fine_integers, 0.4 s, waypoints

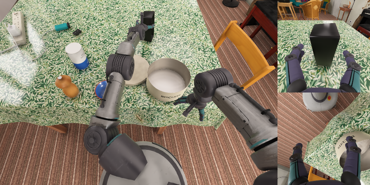R 274 23 150, 0 0 -100, 0 100 0, 83, tips 0 -50 96, 8 49 97, -8 49 97. L 571 453 132, 86 39 -33, 41 -91 0, 78, tips 0 45 96, 8 -45 97, -8 -44 97. Camera 30 42 586, 37 32 -87, 65 -76 0
27437,2324,15015,-20,31410,5,8320,0,-4983,9610,760,4899,9687,-760,4899,9687,57073,45342,13176,-23294,-5031,-16499,7848,0,4531,9590,760,-4453,9705,-760,-4440,9690

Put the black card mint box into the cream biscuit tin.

27422,2323,14965,-22,31407,11,8320,0,-4982,9610,760,4898,9687,-760,4898,9687,58569,46033,13168,-21945,-4535,-18178,6881,0,4052,9668,760,-4140,9775,-760,-4092,9760
